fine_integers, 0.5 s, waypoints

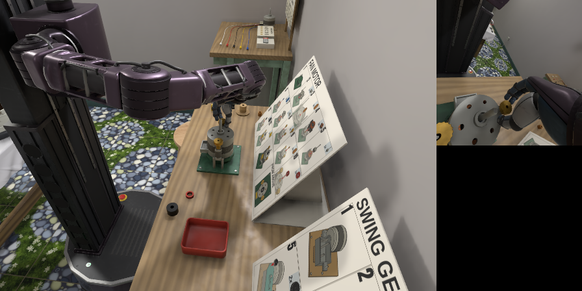R 473 -29 111, 0 0 -100, -61 79 0, 30, tips 13 18 104, 20 61 105, 5 61 105, -8 34 56, -17 32 50. Base. Camera 542 -719 578, -9 77 -63, 99 12 0
47271,-2942,11125,10055,-29721,-51,3024,1259,1784,10431,1968,6079,10503,510,6056,10542,-799,3355,5556,-1748,3239,4997,0,0,0

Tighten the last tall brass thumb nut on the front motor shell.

47292,-2889,11073,4823,-31026,29,574,1420,3717,9933,1919,5022,10308,508,4814,10208,-799,3355,5356,-1748,3289,4847,5,4,-1
